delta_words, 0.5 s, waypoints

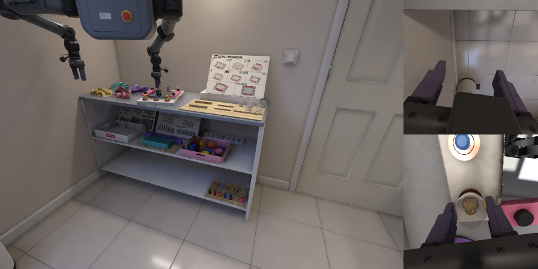R -371 358 1681, 1 100 0, -5 0 -100, 46. L -850 248 1394, 0 100 0, 86 0 -52, 76. Base. Camera 1239, 0 44 90, 100 -1 0

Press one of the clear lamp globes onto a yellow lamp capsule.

R right 1 down 10 tipaway 0 close 10 L right 0 B500500500
